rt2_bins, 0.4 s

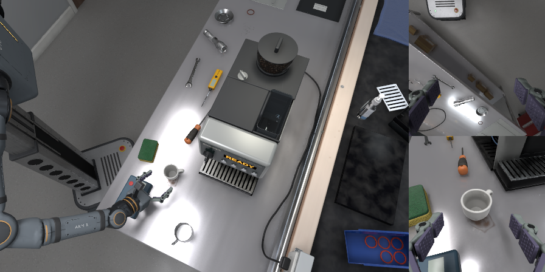R 382 -406 78, 75 43 -50, 50 -87 0, 97. L 402 336 499, 0 0 -100, 0 100 0, 106. Camera 470 -721 1113, 12 38 -92, 93 -36 -2

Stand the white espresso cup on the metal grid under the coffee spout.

0 151 142 108 128 128 128 46 128 128 128 128 128 128 0
